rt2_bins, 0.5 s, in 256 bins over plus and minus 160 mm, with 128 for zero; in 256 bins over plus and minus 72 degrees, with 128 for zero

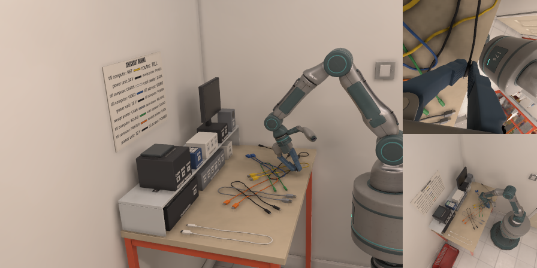R 414 9 862, -43 -5 -90, -90 -10 43, 8. Base. Camera 8 1621 1594, 46 -83 -31, -88 -46 -8

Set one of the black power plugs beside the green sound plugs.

0 126 146 107 128 129 128 244 128 128 128
